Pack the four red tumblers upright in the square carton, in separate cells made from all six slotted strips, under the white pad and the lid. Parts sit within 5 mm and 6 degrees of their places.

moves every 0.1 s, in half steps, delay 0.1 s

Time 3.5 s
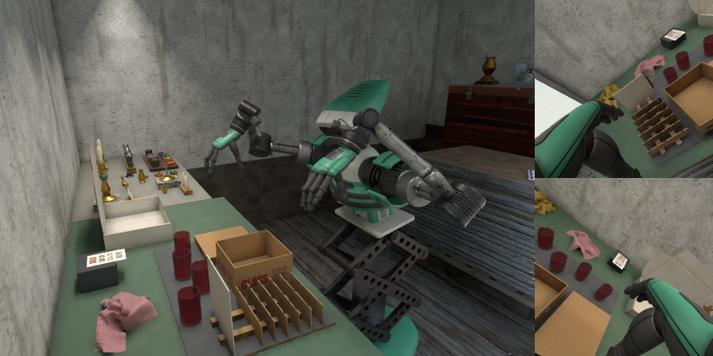C518 R460588556500600501410501457096t515488623i521606624m504606625r487607622l472604602e488584638 L534584464500600500590500543096t515512623i521394624m504394625r487393622l472396602e621590467

hold
R503492500e503486505 L501492502
R504474502e510466510 L504476502e496488501
R505456504500500503500e515446511 L507458503498500501500e488480501
R504446502e518436509 L505448504e481476501
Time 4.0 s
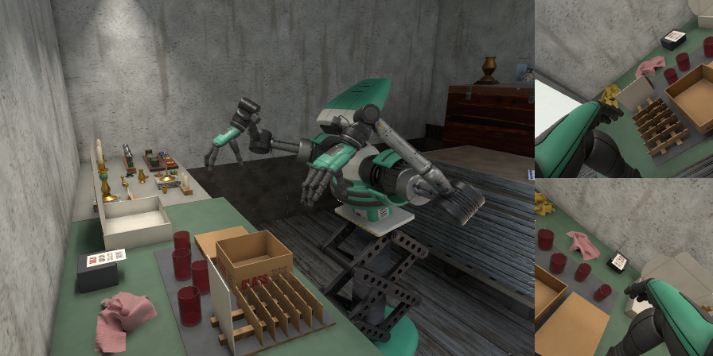C518 R460585556500600501410500457096t515488623i521606624m504606625r487607622l472604602e489581639 L534580465500600500590500543096t515512623i521394624m504394625r487393622l472396602e620588467

R503448500e517436507 L501448502e482470503
R500458500e516446506 L500458500500500500500e488470504
R499464498e513452505 L499464498e493470505
R497464500e513450505 L497464500e492468506
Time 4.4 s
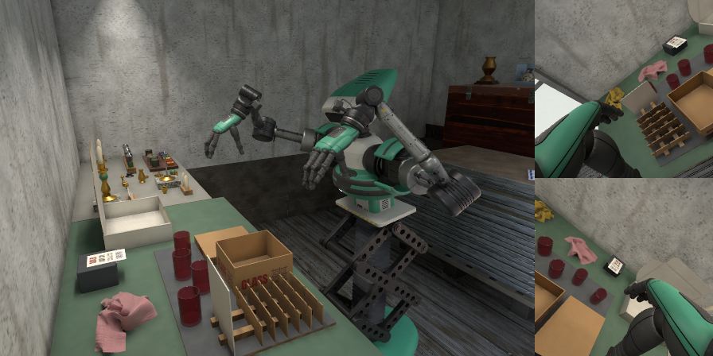C518 R461574556499600501410500457096t515488623i521606624m504606625r487607622l472604602e493568641 L535570465499600500590501543096t515512623i521394624m504394625r487393622l472396602e617582468

R497464500e513450505 L497462500e489468505
R497470500499500498500e513452505 L497468500e492472506
R497486500e509466506 L496484498500500497500e493484505
R497500500 L496498498e494500502
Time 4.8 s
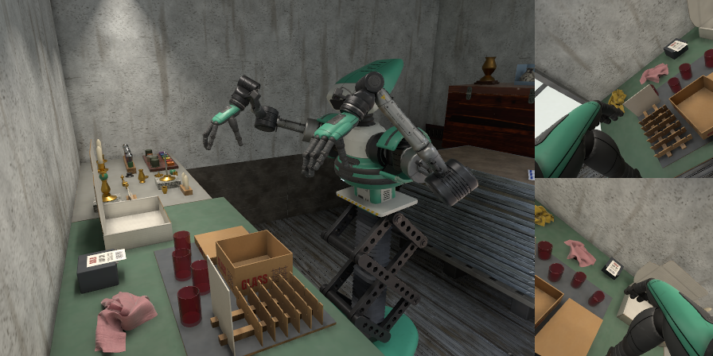C518 R460567556500600500410500457096t515488623i521606624m504606625r487607622l472604602e496557642 L534563465499600500590501543096t515512623i521394624m504394625r487393622l472396602e615576469

L497504500e493508500
hold
hold
hold
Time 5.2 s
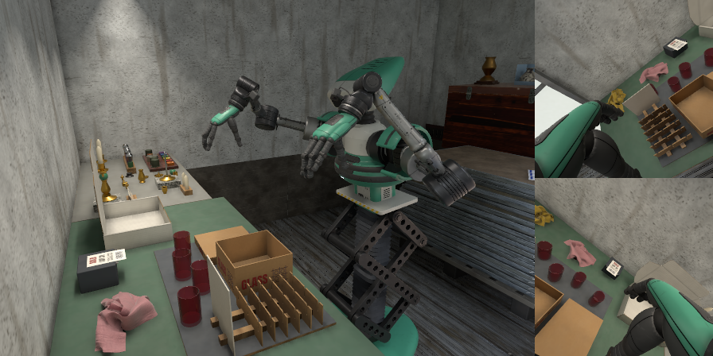C518 R460568556500600500410501457096t515488623i521606624m504606625r487607622l472604602e496555642 L534563464501600500590499543096t515512623i521394624m504394625r487393622l472396602e614576469

B500503500
B502511502
B504522504
B507533505
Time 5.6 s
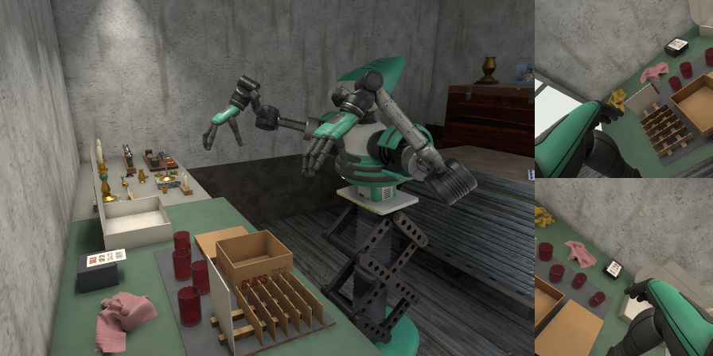C518 R460568555500600500410500457096t515488623i521606624m504606625r487607622l472604602e496555640 L534563464501600500590500543096t515512623i521394624m504394625r487393622l472396602e615576468

R505500487503500500500 B508543507
R505498489 B510552508
B510557509
B511560509
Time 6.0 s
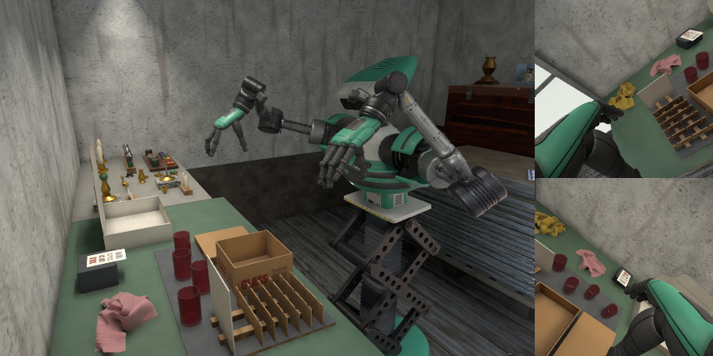C518 R467568530500600501411501454096t515488623i521606624m504606625r487607622l472604602e500555621 L543563441501600500589499545096t515512623i521394624m504394625r487393622l472396602e622576451

B511560510
B511559509
R498500501 B510555509
B509549508
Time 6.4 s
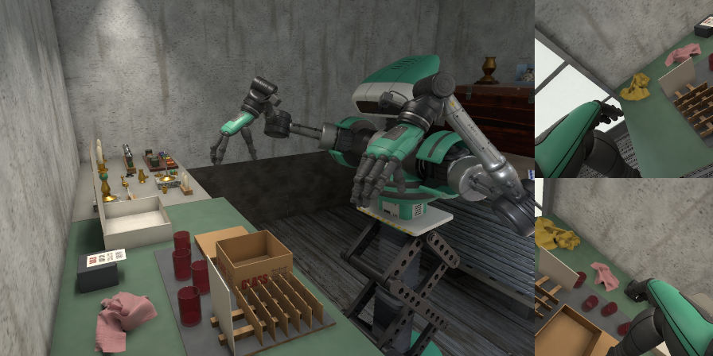C518 R475568504500600501412501452096t515488623i521606624m504606625r487607622l472604602e507555593 L553563417501600500588499547096t515512623i521394624m504394625r487393622l472396602e633576426

B508540507
B506531505
B503520503
hold
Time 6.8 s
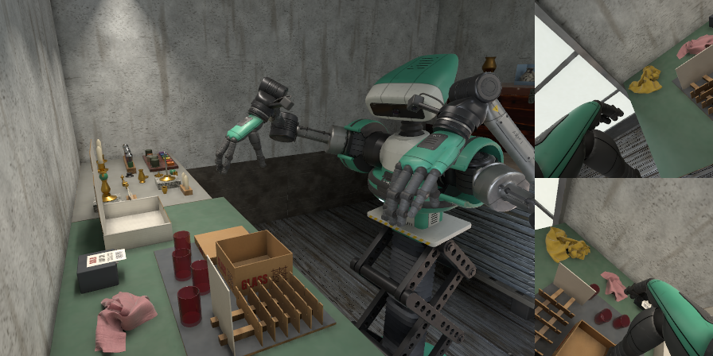C518 R483568482500600501413501450096t515488623i521606624m504606625r487607622l472604602e512555573 L563564396500600501587499549096t515512623i521394624m504394625r487393622l472396602e641576409

hold
hold
hold
hold
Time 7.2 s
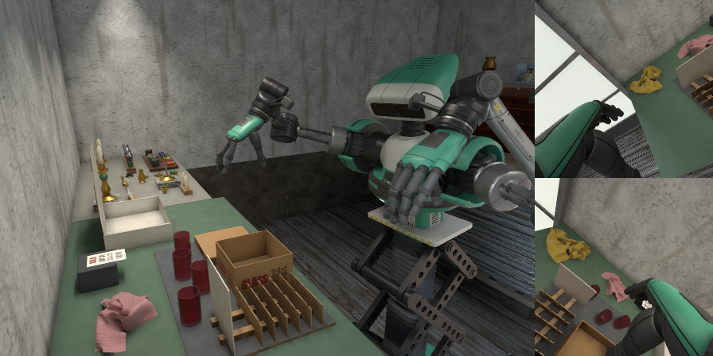C518 R482568483500600501413500450096t515488623i521606624m504606625r487607622l472604602e513555571 L563563398501600500587500549096t515512623i521394624m504394625r487393622l472396602e642576407

hold
hold
hold
hold
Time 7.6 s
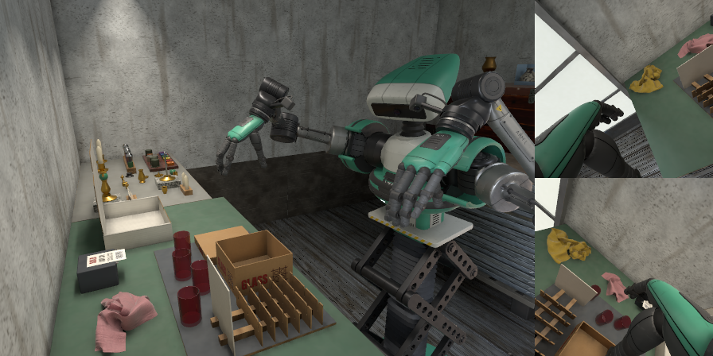C518 R483568482500600501413501450096t515488623i521606624m504606625r487607622l472604602e512555571 L563563396501600500587499549096t515512623i521394624m504394625r487393622l472396602e642576407

hold
R499498496496502498500
R500496490489506498500
R499494484481510497500e499502508
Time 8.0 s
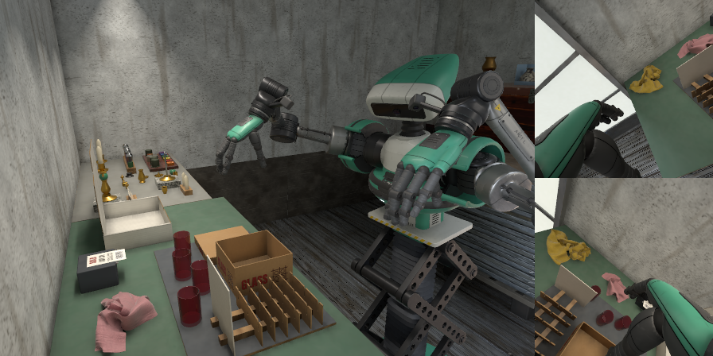C518 R483567481501600499413500451096t515488623i521606624m504606625r487607622l472604602e512555571 L563563397501600500587499549096t515512623i521394624m504394625r487393622l472396602e642576407

R496490481474514494500e498498511
R496484476467516491500e499498513
R495480472459518487500e498502514
R494474467453522482500e498502518
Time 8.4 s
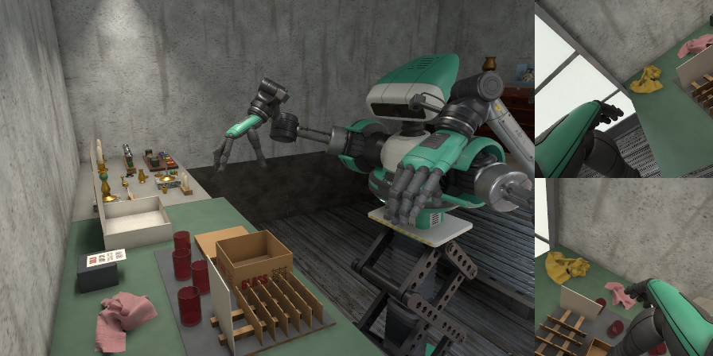C518 R482565476505597477408495461096t515488623i521606624m504606625r487607622l472604602e512555573 L563563397501600500587499549096t515512623i521394624m504394625r487393622l472396602e642576407

R495468465446524479500e497502519
R496458466441524475500e497502524
R497452468437524469500e498504526
R498444472432524462500e498504528
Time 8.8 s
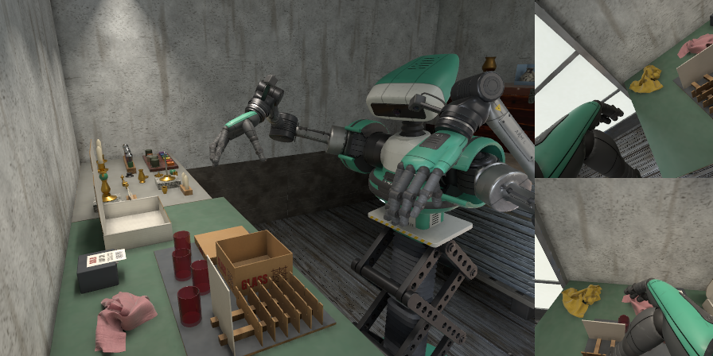C518 R481557467512579439402500480096t515488623i521606624m504606625r487607622l472604602e512556577 L563563397501600500587499549096t515512623i521394624m504394625r487393622l472396602e642576407

R498440477429522454500e499506530
R499434484427518448500e499506530
R500428493428514445500e501506529
R501426502427510441500e501506529
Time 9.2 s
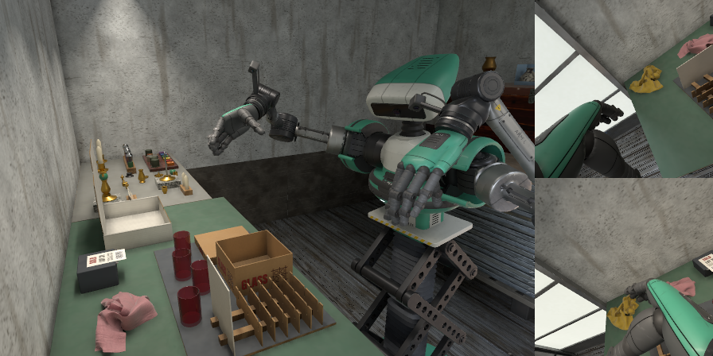C518 R481542461519531407404526489096t515488623i521606624m504606625r487607622l472604602e512557583 L563563397501600500587499549096t515512623i521394624m504394625r487393622l472396602e642576407

R501424512428506438500e502506530
R501426519430500434500e503504532
R501430526431494433500e503504532
R500434534434488434500e503506532
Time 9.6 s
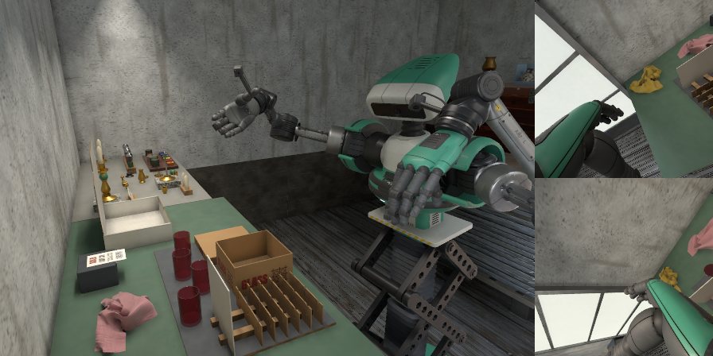C518 R481523463516471406423556470096t515488623i521606624m504606625r487607622l472604602e513558589 L563563397501600500587499549096t515512623i521394624m504394625r487393622l472396602e642576407

R500440539440484435500e503508529
R500444542445480438500e504506527
R501452543448476443500e504506527
R501458543453474447500e507504524 Le502498499
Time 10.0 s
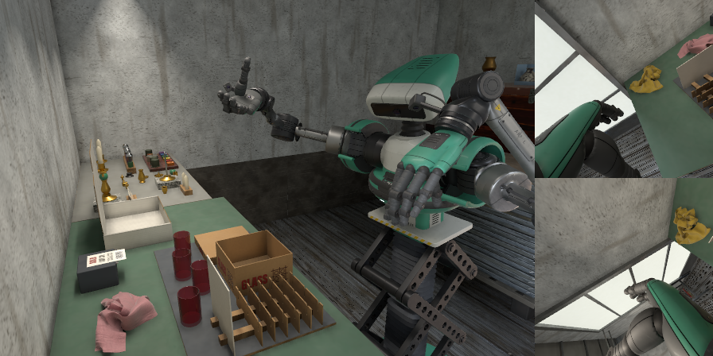C518 R481509472502429430459564435096t515488623i521606624m504606625r487607622l472604602e514559595 L563563397501600500587499549096t515512623i521394624m504394625r487393622l472396602e642576407

R501464540457474452500e504504519
R502470538463474457500e504506517
R504476534468476464500e503504515
R503482529475476471500e504502517
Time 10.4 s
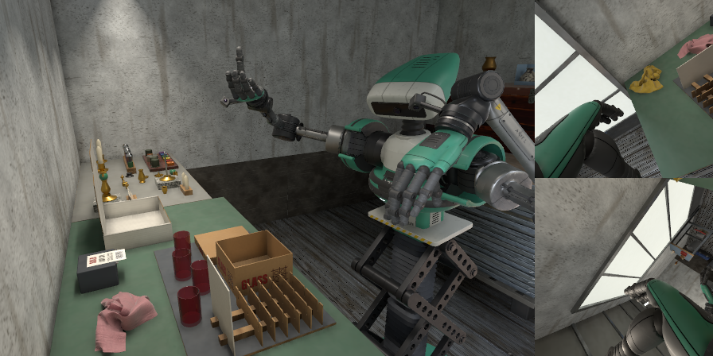C518 R480502481486414451489551414096t515488623i521606624m504606625r487607622l472604602e515560600 L563563397500600500587500549096t515512623i521394624m504394625r487393622l472396602e643575407

R503482525480480478500e502502510
R501488519483484483500e501502509
R502492513489490488500e501502504
R503496508495496493500e501502504
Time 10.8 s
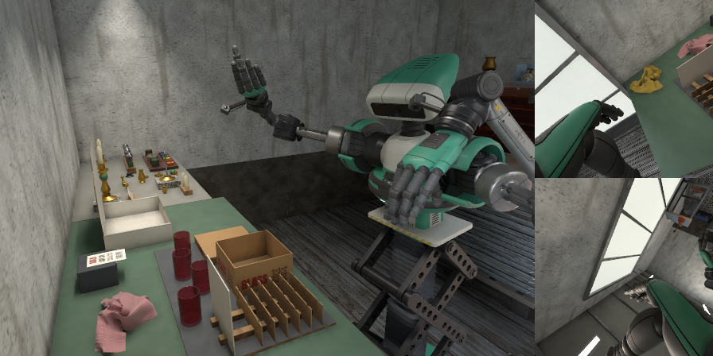C518 R480498486476410463511536407096t515488623i521606624m504606625r487607622l472604602e516560602 L563563397501600500587499549096t515512623i521394624m504394625r487393622l472396602e642576407

R500498503498498497500e504498502
R500498500e500496500
hold
hold
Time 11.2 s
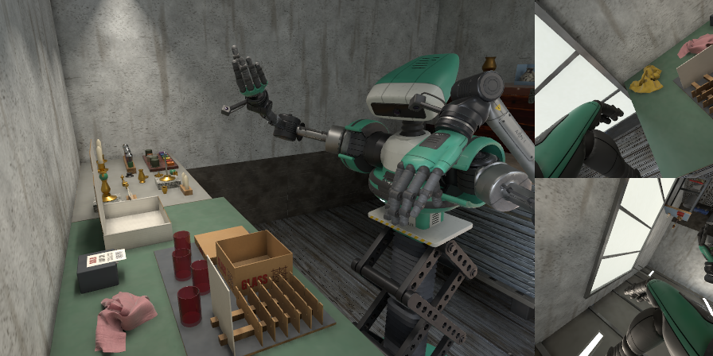C518 R480498488474410465514533407096t515488623i521606624m504606625r487607622l472604602e516560603 L563563397501600500587499549096t515512623i521394624m504394625r487393622l472396602e642576407

hold
R501496502
R502490503495496496500
R503480505490494492500
R505472507485490489500
R505464511481488484500e499494491 Le500502500
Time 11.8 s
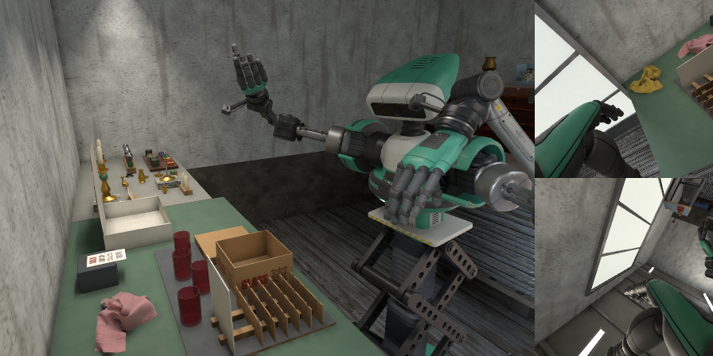C518 R481496488473410466516530406096t515488623i521606624m504606625r487607622l472604602e516560602 L563563397501600500587499549096t515512623i521394624m504394625r487393622l472396602e642576407

R506458515476484480500e501492494
R505450521472482478500e498494490
R500448524469482473500e498496487
R495446528465480468500e497494485
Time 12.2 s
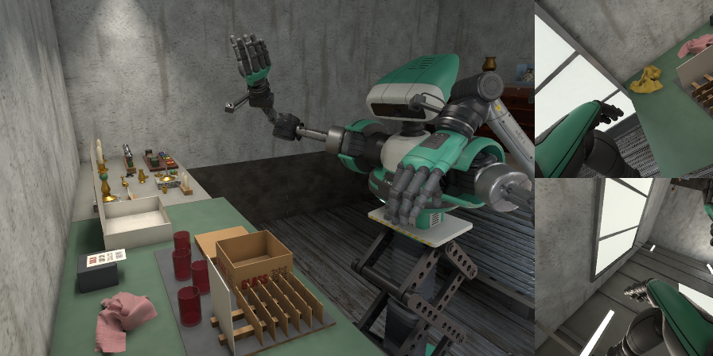C518 R481487492463410479530509405096t515488623i521606624m504606625r487607622l472604602e515559600 L563563397501600500587499549096t515512623i521394624m504394625r487393622l472396602e642576407

R487446531462478463500e497490482
R481448533460478460500
R475456534459478455500
R468466532460476450500
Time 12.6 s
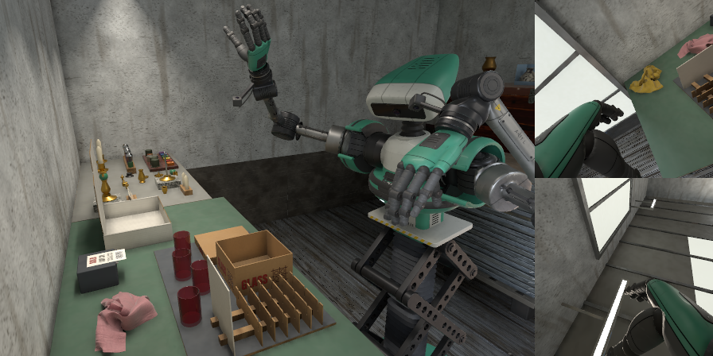C518 R478475499442419496542474413096t515488623i521606624m504606625r487607622l472604602e515557596 L563563397501600500587499549096t515512623i521394624m504394625r487393622l472396602e642576407

R462476529459476445500
R458490524462478441500
R457504515464478438500
R459518504469476434500
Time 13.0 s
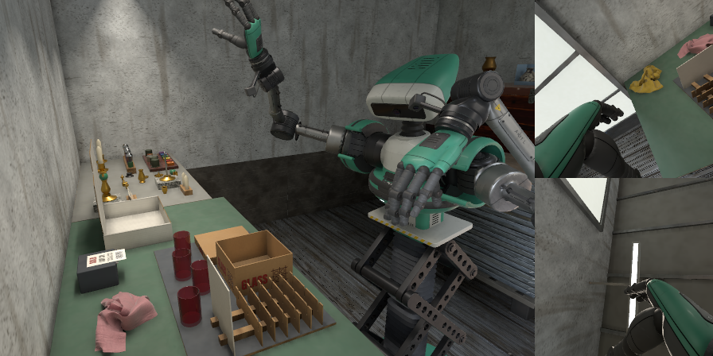C518 R469471505414449504537434434096t515488623i521606624m504606625r487607622l472604602e514556591 L563563397501600500587499549096t515512623i521394624m504394625r487393622l472396602e642576407

R465532492473476433500
R476544483479476432500
R488554472484476431500
R500562466489474432500
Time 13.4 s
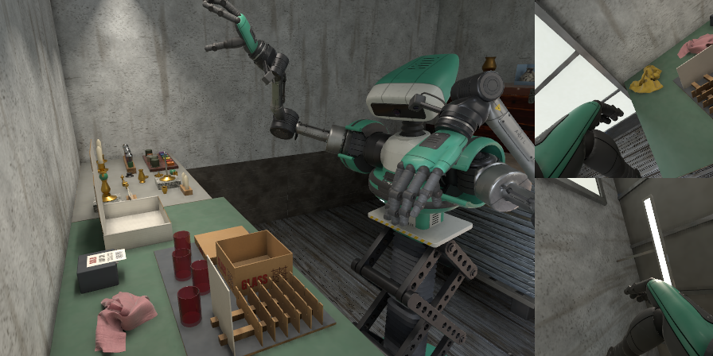C518 R460479504400496494507411455096t515488623i521606624m504606625r487607622l472604602e513554586 L563563397501600500587499549096t515512623i521394624m504394625r487393622l472396602e642576407

R512572458494474431500
R517594447500476430500e501490477
R516630435506480425500e501496480
R515666434513488420500e498504472
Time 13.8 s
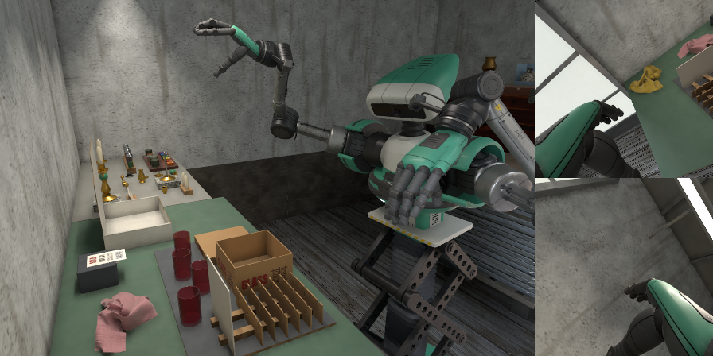C518 R462494496410538478473413459096t515488623i521606624m504606625r487607622l472604602e513552581 L563563397501600500587499549096t515512623i521394624m504394625r487393622l472396602e642576407

R519684440517496420500e497510471
R530674455519500423500e499506474
R541654471521504432500e500506478
R544630486520506442500e499506474
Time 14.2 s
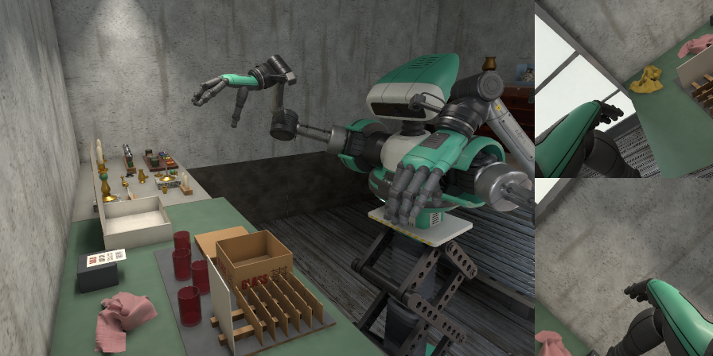C518 R468536482454586480430451449096t515488623i521606624m504606625r487607622l472604602e513553576 L563563396501600500587499549096t515512623i521394624m504394625r487393622l472396602e642576407

R543604495520508452500e502504482
R539584500519506460500e502502482
R533562502515506470500e500504486
R526544502511504478500e499504488
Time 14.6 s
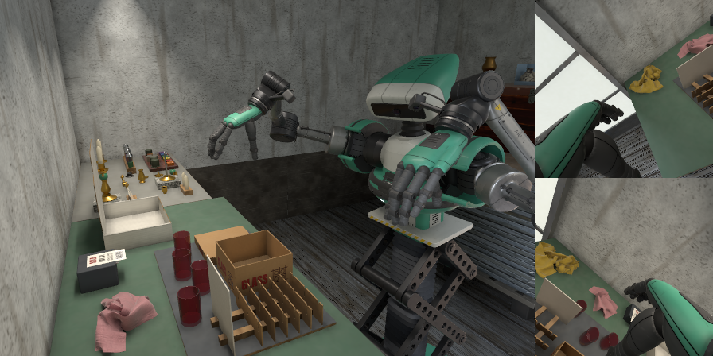C518 R477559481485599494416484448096t515488623i521606624m504606625r487607622l472604602e513555572 L563563397501600500587499549096t515512623i521394624m504394625r487393622l472396602e642576407

R517526503507502485500e500502493
R507510503
hold
hold
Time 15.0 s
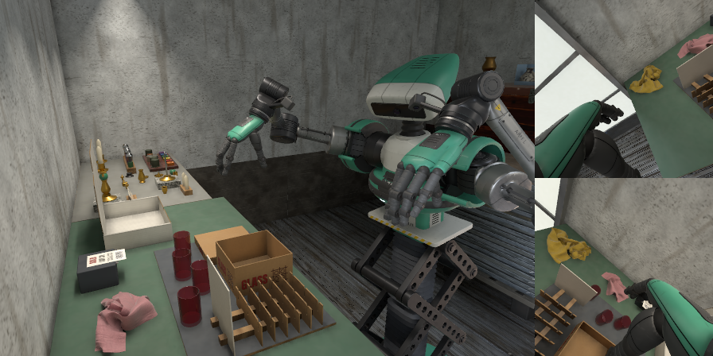C518 R483568481500600501413501450096t515488623i521606624m504606625r487607622l472604602e512555570 L563563397501600500587499549096t515512623i521394624m504394625r487393622l472396602e642576407

R498502501 L500502503m500501500r500501500
R495508506489498498500t500506501i500494501m500494500r500494500l500496502 L489514515500502500500t500494501i500506501m500506500r500506500l500504502
R491516511475494496500t500511501i500489501m500488500r500488500l500491504 L474526533t500489501i500511501m500512500r500512500l500509504
R485524518462492495500t500511501i500488501m500488500r500488500 L461540552498504501500t500488501i500512501m500512500r500512500
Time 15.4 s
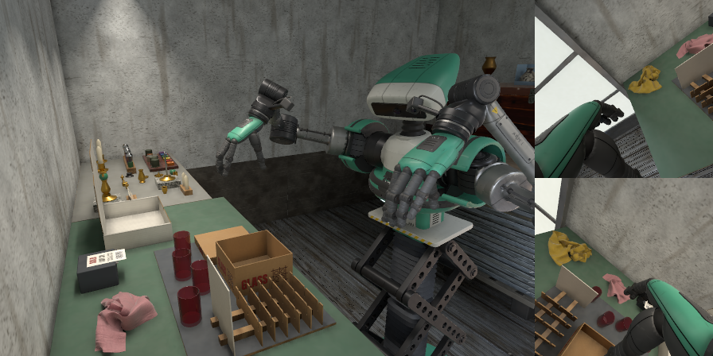C518 R482569482501600495414498449096t515491624i521601625m504603625r488603622l472602604e512557572 L562565398500600500588499548096t515509624i521399625m504398625r488397622l472398604e642576407

R482532523452490494500t500512500i500488500m500488500r500488500 L451552566498506501500t500487500i500512500m500512500r500512500l500504502
R480536524447488493500t500512500i500489500m500488500r500488500l501494503 L447558571500506503500t500488500i500511500m500512500r500512500l501506503
R482536523447488493500t500512500i500489500m500488500r500488500l501490503 L447558571500506503500t500488500i500511500m500512500r500512500l501510503
R482536520447488493500t500513500i500489500m500488500r500488500l501485502e524558590 L449558567500506503500t500488500i500511500m500512500r500512500l500515502
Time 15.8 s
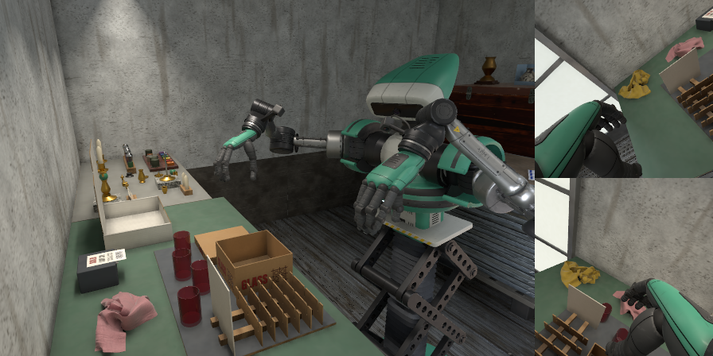C518 R479576485507592461418483446065t515507624i521586626m504587625r488587622l472593608e511570590 L551577413499600499589501545064t515493624i521414626m504414625r488414622l472407608e639581407

R482538520447488493500t500511500i500489500m500488500r500488500l500486501e531550586 L449558567500506503500t500489500i500511500m500512500r500512500l500514501
R482538520447486493500t500510500i500488500m500488500r500488500l500488500 L448558568500506503500t500490500i500512500m500512500r500512500l500511500
R482538520447486493500t500509500i500488500m500488500r500489500l500488500 L449558570498508501500t500491500i500513500m500512500r500512500l500512500e460524509
R481538518448488492500t500509500i500494500m500495500r500495500l500496500 L451558566498506501500t500491500i500512500m500511500r500511500l500511500
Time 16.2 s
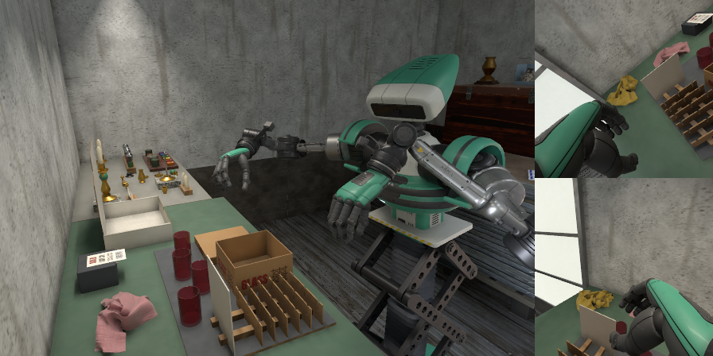C518 R476583488516570430422466448036t515520624i521571626m504571625r488571622l473575609e518582608 L540589427498600499591503541036t515479624i521429626m504429625r488429622l473424609e631587408

R481538515451488493500t500503500i500496500m500496500r500496500l500495500 L455556561498506504500t500490500i500506500m500505500r500505500l500507500
R482538513452490494500t500504500 L457558557500506503500t500499500r500503500l500505500
R482538513454490493500t500502499i500497499 L459558553500506503500t500495499i500504499m500503499
R482540513453490492500t500502500i500499500 L461564552t500497500i500501500m500502500
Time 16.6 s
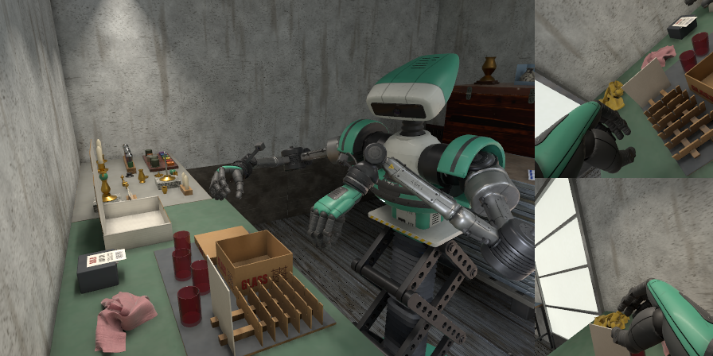C518 R473589490524544414424453455026t515526625i521566626m504566625r488566622l473569609e523595613 L532600439496600498593504537019t515471625i521437626m504436625r488436622l472434609e622593411

R481542515448488492500t500501500 L462572551498504501500t500496499i500503499r500501500
R483540514449490494500 L464578550500504503500t500499500i500499500
R490534510459492494500 L466582548500504503500
R495520503473494497500e526546440 L468586545500504503500e482532520
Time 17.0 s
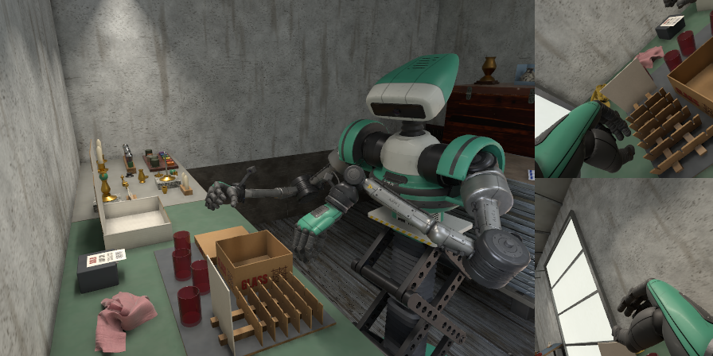C518 R469597494532507406424442470023t515528624i521565626m504566625r488566622l473568609e534623598 L522618452495600497594506534014t515468624i521439625m504438625r488438622l472435609e616600416

R500508500 L468588542498504501500
L473580538498504501500
L478562532500504503500
L488540521
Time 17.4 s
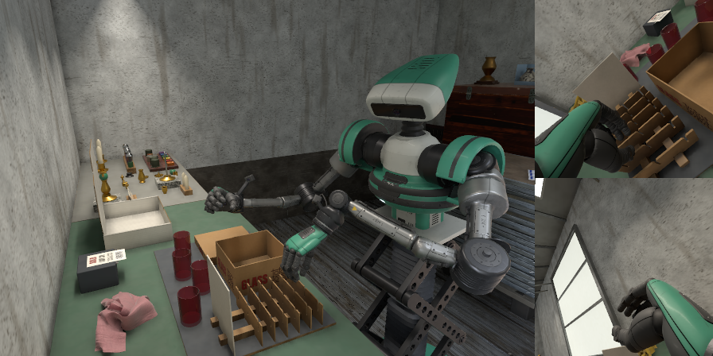C518 R469598494534499406424441473023t515528624i521565626m504566625r488566622l473568609e537629591 L516635461494600497595507531015t515468624i521438625m504438625r488438622l472435609e611607421

L494518509
hold
hold
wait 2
L502498499
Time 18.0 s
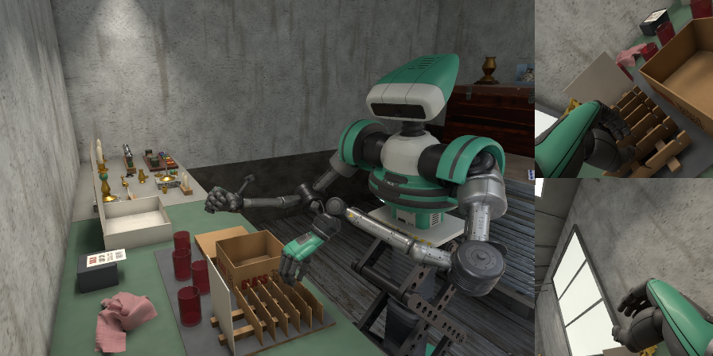C518 R469598494534499406424441473023t515528624i521565626m504566625r488566622l473568609e537629591 L515639463493600497595507530015t515468624i521438625m504438625r488438622l472435609e611610423

hold
hold
L500498500
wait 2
L500522500
L503542500
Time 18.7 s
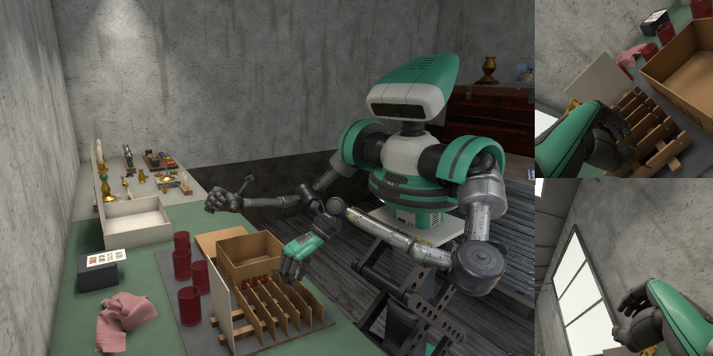C518 R469598494534499406424441473023t515528624i521565626m504566625r488566622l473568609e537629591 L515639463493600497595508530015t515468624i521438625m504438625r488438622l472435609e611610423

L503546500501498502500
L500536500t500498500i500502500m500503500r500503500l500503500
L500520500t500496500i500504500m500505500r500505500l500505500
L501508502i500505500m500505500r500505500l500505500
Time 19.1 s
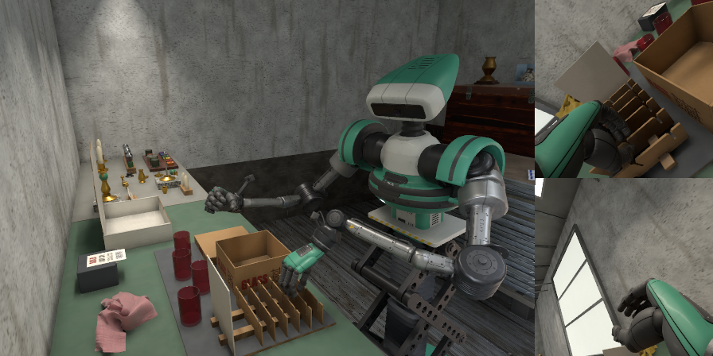C518 R469598494534499406424441473023t515528624i521565626m504566625r488566622l473568609e537629591 L515648463493600498595508531013t515467624i521439625m504440626r488439622l472437609e613613424

Lt500496500i500505500m500506500r500506500l500506500
Lt500496500i500505500m500506500r500505500l500506500
Li500505500m500506500r500506500l500506500
Lt500496500i500505500
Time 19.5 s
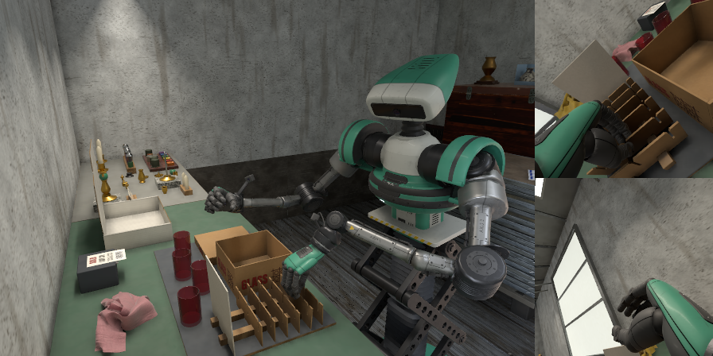C518 R469598494534499406424441473023t515528624i521565626m504566625r488566622l473568609e537629591 L515648463493600497595508531002t515463624i521445626m504447626r488446622l472444609e613613424

Lt499500500i500502499m500501499r500503500l500503500
Lt500495498i500503498m500502498r500504500l500504500
Lt501491497i499505498m500503498
L502498499t501489496i499506498m500504498r500503499
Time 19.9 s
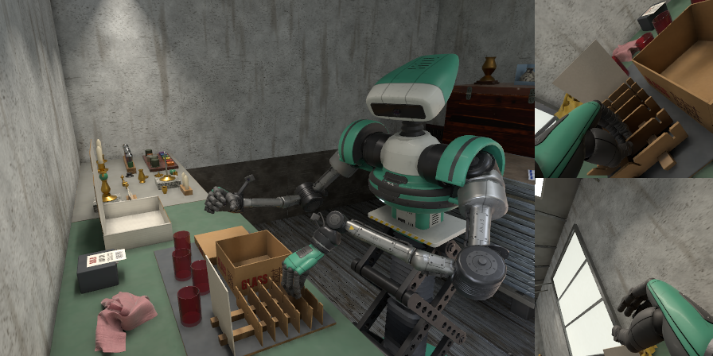C518 R469598494534499406424441473023t515528624i521565626m504566625r488566622l473568609e537629591 L515648463493600497595508531000t515462624i521446626m504448626r487450622l472448610e613613424

L502490499r501504498
L500478500i500507497
L500462500500500500500
L500450500i500506498r500503499e487478492
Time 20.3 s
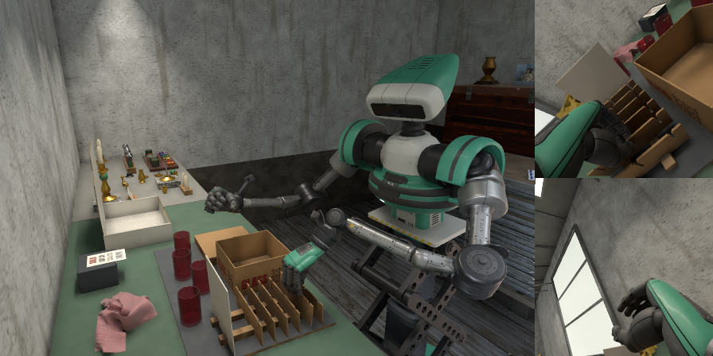C518 R469598494534499406424441473023t515528624i521565626m504566625r488566622l473568609e537629591 L515646463493600497595508531000t515461624i521447625m504448625r487451622l472451609e613613424

L500434500t501489496r500502499
L498424501
L495424503506502505500
L490428502512504511500
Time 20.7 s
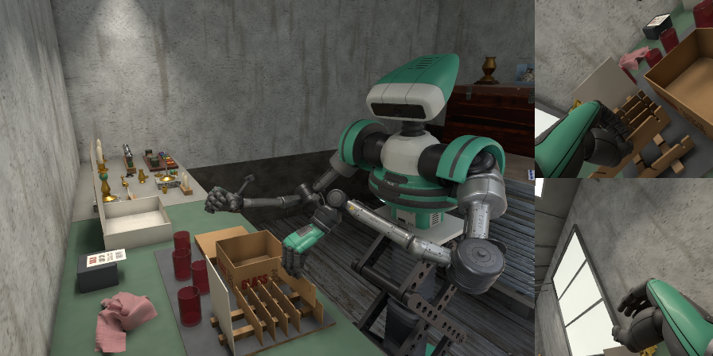C518 R469598494534499406424441473023t515528624i521565626m504566625r488566622l473568609e537629591 L515631463492600498595508531000t516461624i521446626m504449625r487452622l472451609e610608422

L482434503521508517500
L478438503528510522500
L478450503526508523500
L479462505525508522500
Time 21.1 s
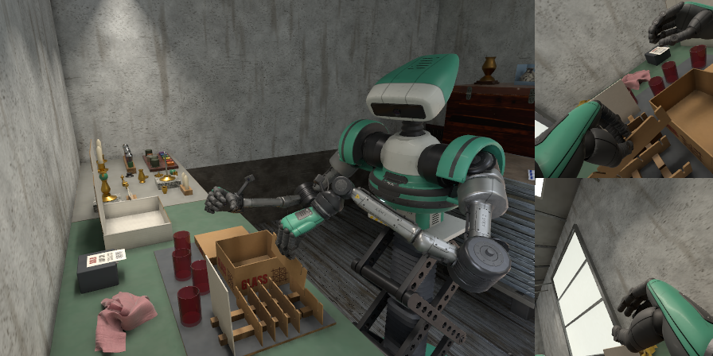C518 R469598494534499406424441473023t515528624i521565626m504566625r488566622l473568609e537629591 L510617464479597515595516528000t516461624i521446626m504449625r487452622l472451609e611606421

L479468505525508522500e519506496
L478470503526508523500
L476470504528510527500
L472472505531510527500t499490497i499508497
